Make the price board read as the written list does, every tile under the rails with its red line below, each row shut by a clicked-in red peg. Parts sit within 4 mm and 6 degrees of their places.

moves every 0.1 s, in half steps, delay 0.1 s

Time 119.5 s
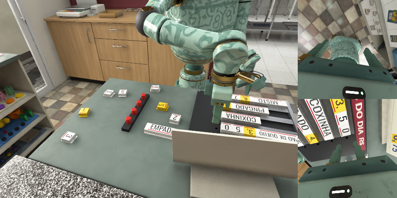C535 R545598359500600500468500405038e495535412 L613648453500600501410500457110e628599523

R379500543e396480551
R377500544
R379502543
R379500543501502502500
R379500543
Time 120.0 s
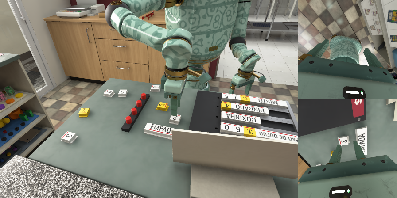C535 R514598370501600500468500405038e469531426 L613648453500600501410500457110e628599523

R381500542
R392500539
R411500532
R439500521
R462500513
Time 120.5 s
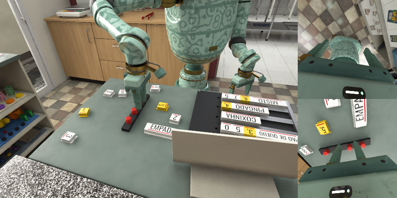C535 R485598380500600500467500406038e453525443 L613648453500600501410500457110e628599523

R483500506
hold
hold
R500498500
R500500500
R499512498
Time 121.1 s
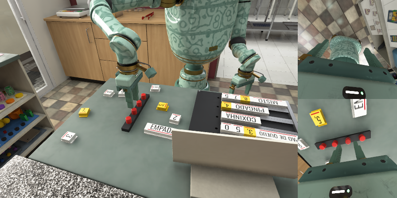C535 R480599382500600500467500406038e451524446 L613648453500600501410500457110e628599523

R499526498
R499534498
R500536500
R500526500
R500514500500500500462
